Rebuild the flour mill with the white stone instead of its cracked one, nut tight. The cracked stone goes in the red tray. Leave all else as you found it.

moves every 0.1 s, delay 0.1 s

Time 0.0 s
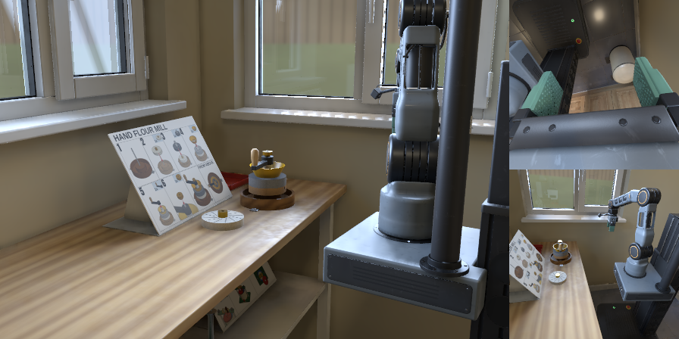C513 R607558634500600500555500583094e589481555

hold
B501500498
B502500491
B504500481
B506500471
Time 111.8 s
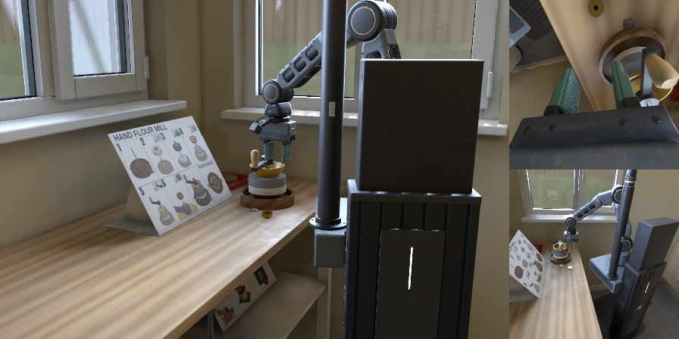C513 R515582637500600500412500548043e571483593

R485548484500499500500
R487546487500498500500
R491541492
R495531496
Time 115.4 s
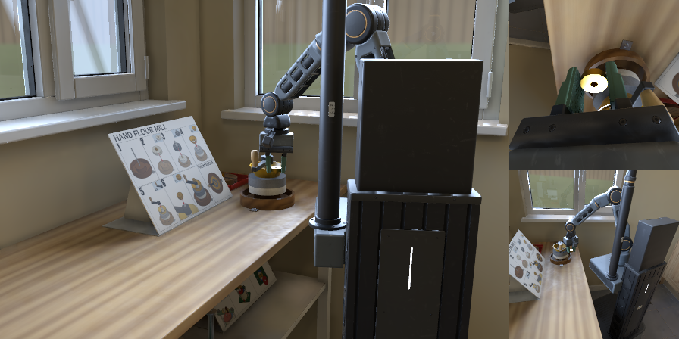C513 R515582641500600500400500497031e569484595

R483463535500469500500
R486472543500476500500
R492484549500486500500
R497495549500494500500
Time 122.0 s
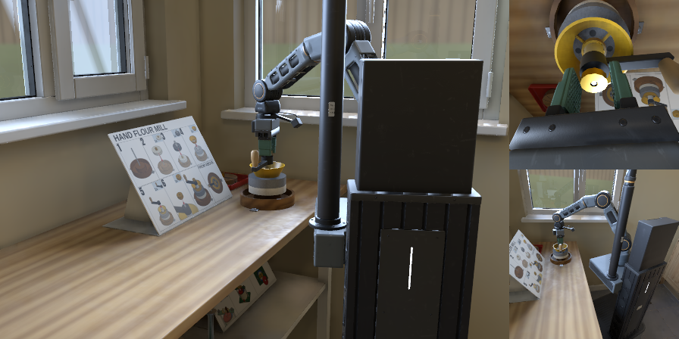C513 R510581671500600500491500400039e559493613

R500500500500442500500
R500500500500443500500
R500500500500442500500
R500500500500442500500
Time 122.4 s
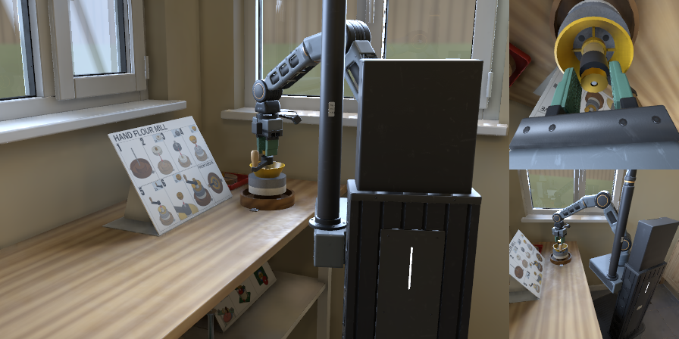C513 R510581671500600500568500426039e559493613

R500500500500442500500
R500500500500443500500
R501499500500442500500
R501499500500442500500
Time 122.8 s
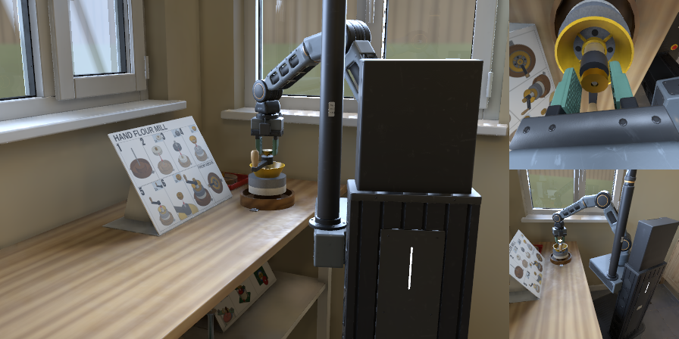C513 R510581671500600501600500501039e559493612

R500500500500443500500
R500500500500442500500
R500500500500442500500
R500500500500443500500
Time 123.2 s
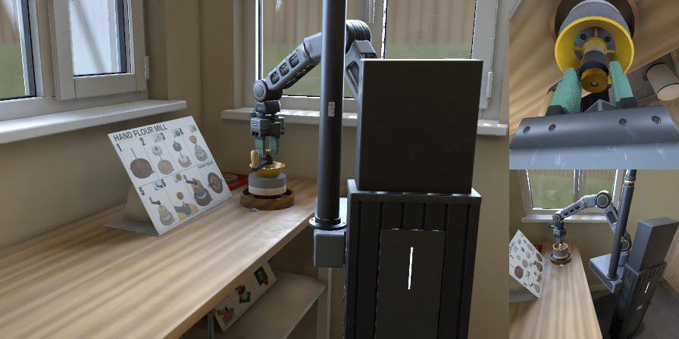C513 R510581671499600500566500575039e559493612

R500500500500443500500
R500500500500442500500
R500500500500442500500
R500500501500443500500
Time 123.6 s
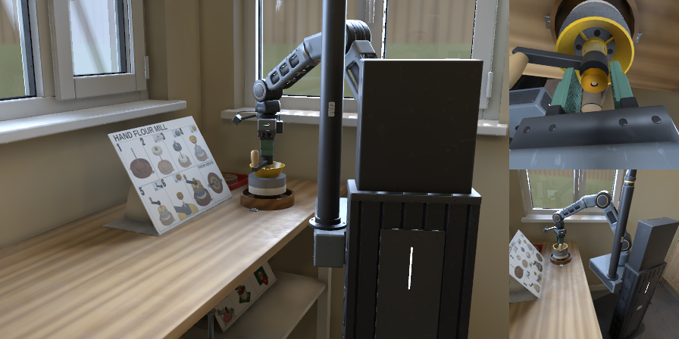C513 R510581671500600500489500599039e559493613

R500500501501443500500
R501500500501442500500
R500500499500442500500
R500500500500442500500
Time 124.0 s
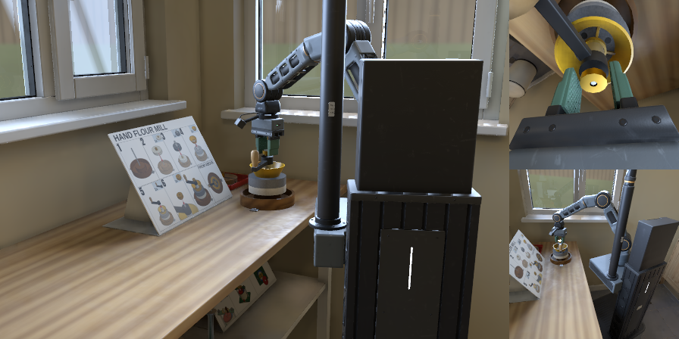C513 R510581671500600500419500558039e559493613

R500500500500443500500
R500500500500446500500
R500500500500465500500
hold
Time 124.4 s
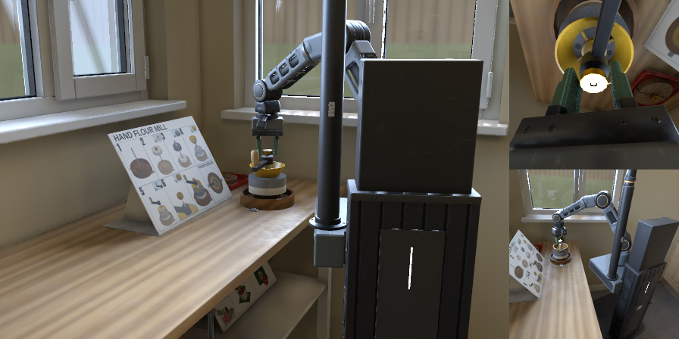C513 R510581671500600500400500491039e559493613

R500499500500498500500
R500499500500500500479
hold
hold
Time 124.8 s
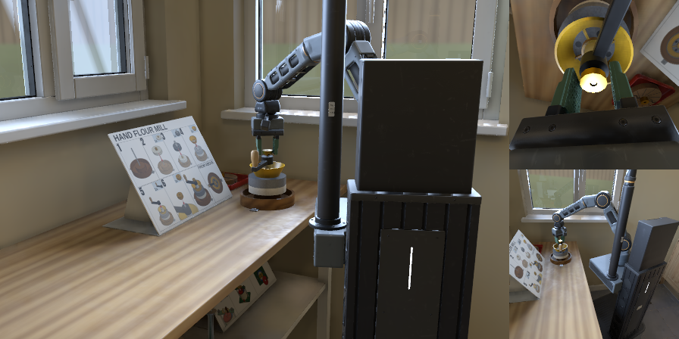C513 R510581671500600500401500489036e559493613

hold
hold
R500500500
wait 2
R500500500500523500500
R500500500500547500500
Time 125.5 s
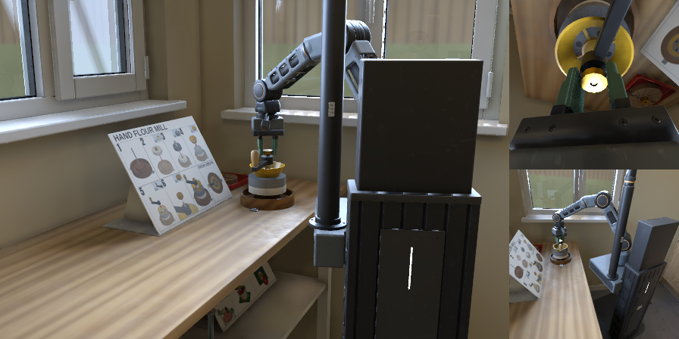C513 R510581671500600500400500492031e559493613

R500500500500558500500
R500500500500557500500
R500500500500558500500
R500500500500558500500
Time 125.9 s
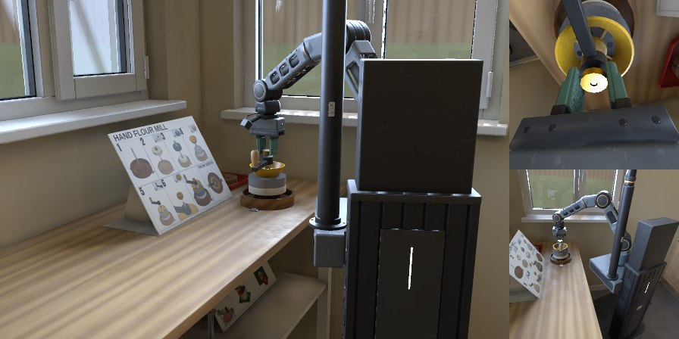C513 R510581671500600500426500567031e559493613

R499500500500557500500
R499500500500557500500
R499500500500558500500
R499500500500558500500
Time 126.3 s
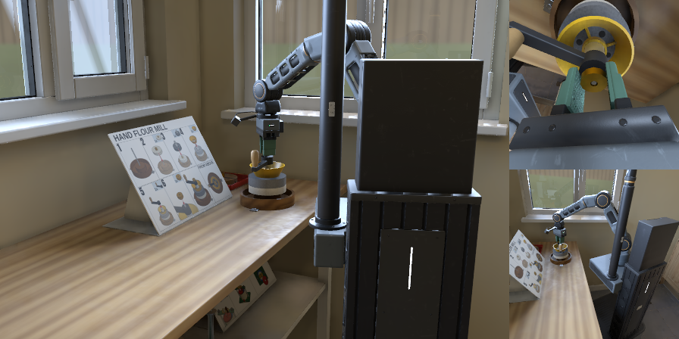C513 R510581671500600500500500600031e559493613

R499500501500558500500
R499500501500557500500
R499500501500558500500
R499500501500558500500
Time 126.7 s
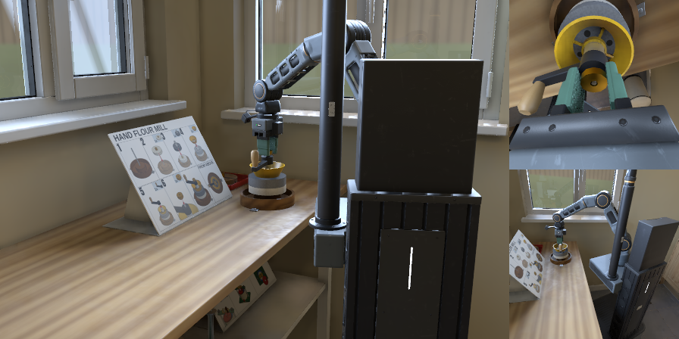C513 R510581671500600500574500567031e559493613

R499500501500558500500
R500500501500557500500
R500500501500558500500
R500500501500558500500
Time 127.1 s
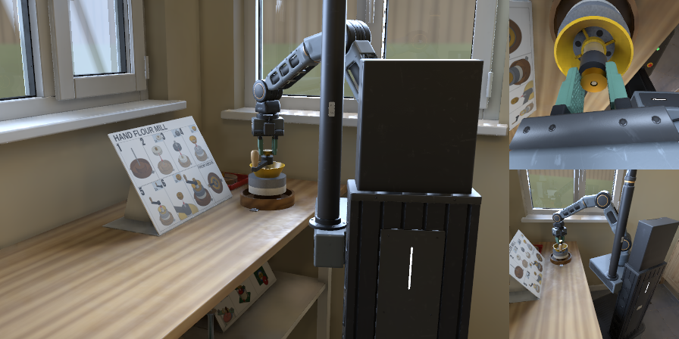C513 R510581671500600500600500500031e559493613

R500500501500558500500
R500500501500557500500
R500500501500558500500
R500500501500558500500
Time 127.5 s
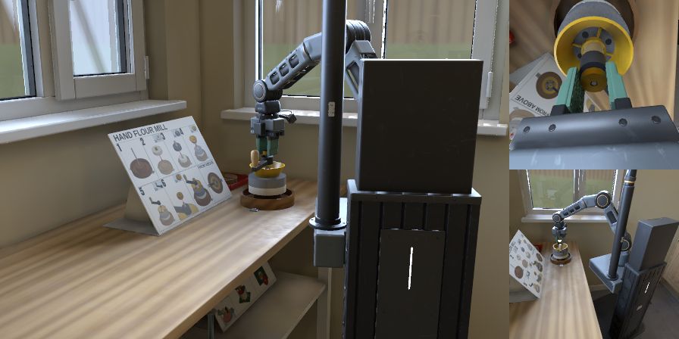C513 R510581671500600500559500419031e559493613

R500500501500558500500
R500500501500558500500
R500500500500558500500
R500500500500554500510
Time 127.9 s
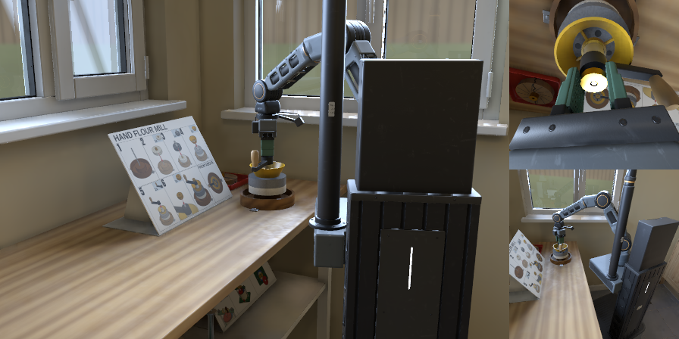C513 R510581671500600500479500402031e559493613

R500500500500534500508
R500500500500513500500
hold
hold
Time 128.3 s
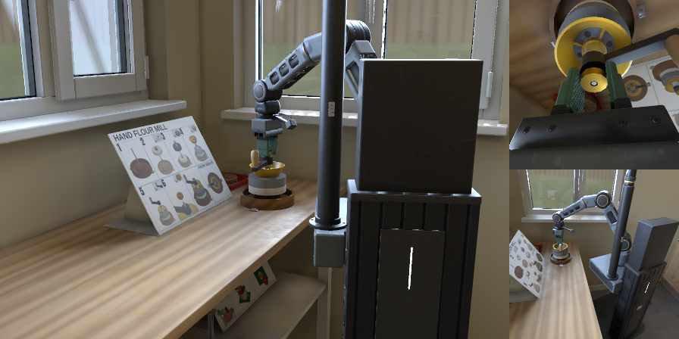C513 R510581671500600500442500419033e559493613

hold
hold
hold
R500500500500477500500
R500500500500454500500
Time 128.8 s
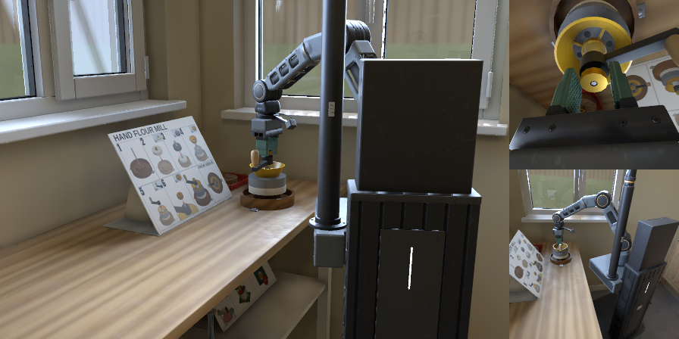C513 R510581671500600500451500413039e559493613

R500500500500443500500
R501500500500442500500
R501500500500442500500
R500500500500443500500
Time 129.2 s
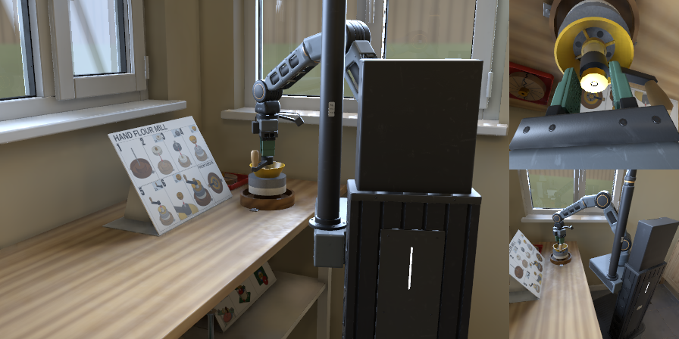C513 R510581671500600500532500405039e559493613

R500500500500442500500
R500500500500442500500
R500500500500442500500
R500500500500442500500
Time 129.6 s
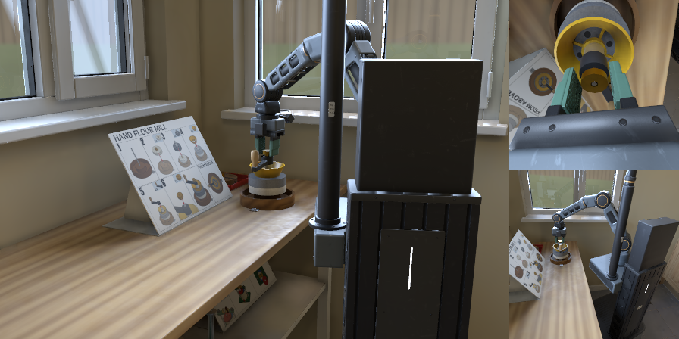C513 R510581671500600500592500460039e559493613

R500500500500442500500
R500500500500442500500
R500500500500442500500
R500500500500443500500
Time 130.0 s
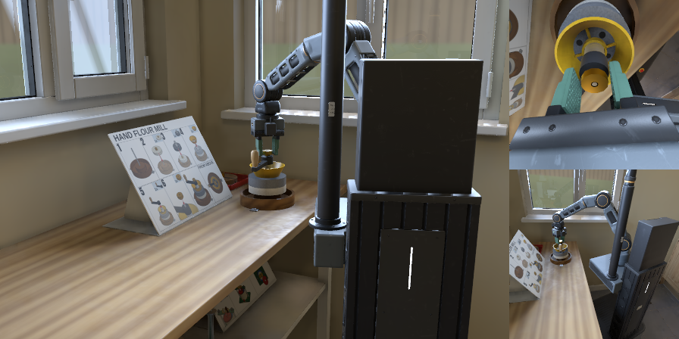C513 R510581671500600500591500542039e559493613

R501500500500443500500
R501500500500442500500
R500500500500442500500
R500499500500442500500
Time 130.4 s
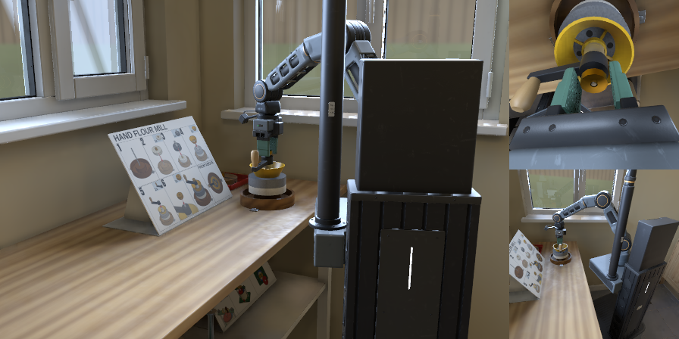C513 R510581671500600500531500595039e559493613

R500500500500442500500
R500500500501442500500
R500500500501443500500
R500499500500442500500
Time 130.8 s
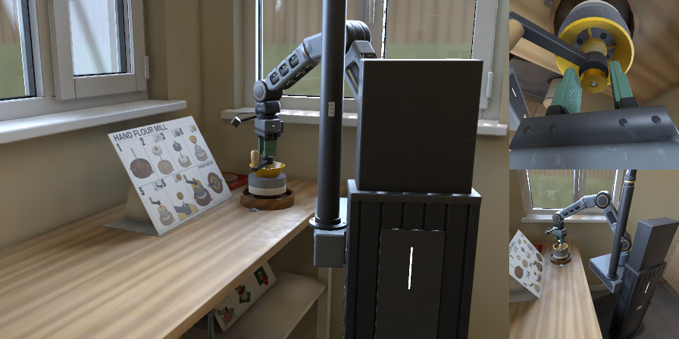C513 R510581671500600500450500586039e559493613

R500500500500442500500
R500500501500443500500
R500500500500443500500
R501500500500446500500
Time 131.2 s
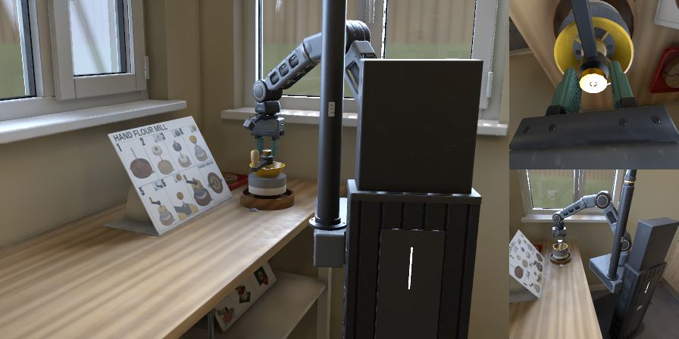C513 R510581671500600500402500521039e559493613

R501500500500465500500
hold
R500500500500498500500
R500500500500500500479
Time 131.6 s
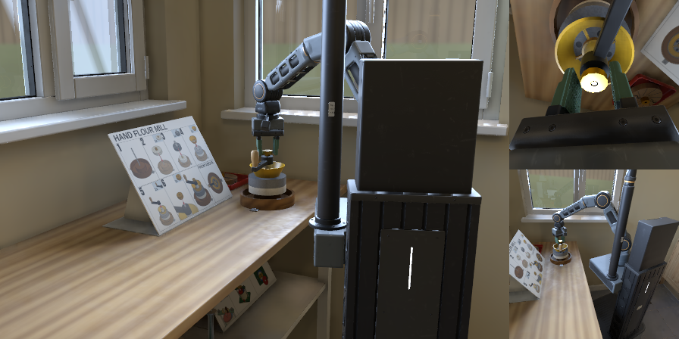C513 R510581671500600500401500490039e559493613

hold
hold
hold
hold
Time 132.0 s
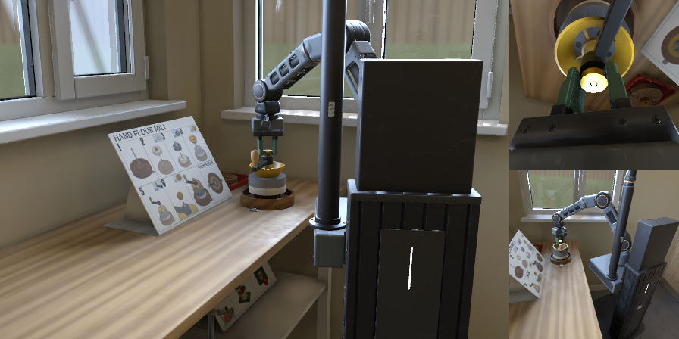C513 R510581671500600500401500490031e559493613

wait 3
R500500500500523500500
R500500500500547500500
R500500500500558500500
R500500500500557500500
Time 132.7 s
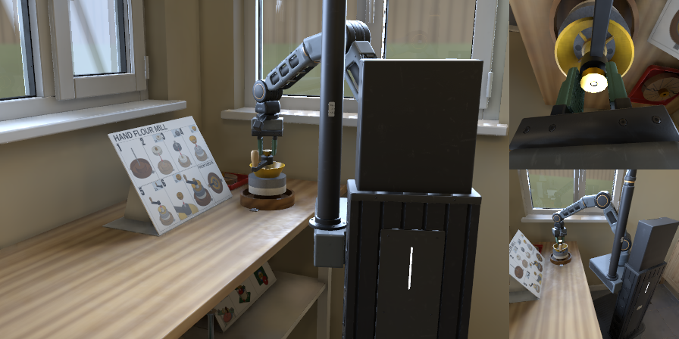C513 R510581671500600500405500532031e559493613

R500500500500557500500
R500500500500557500500
R499500500500558500500
R499500500500558500500
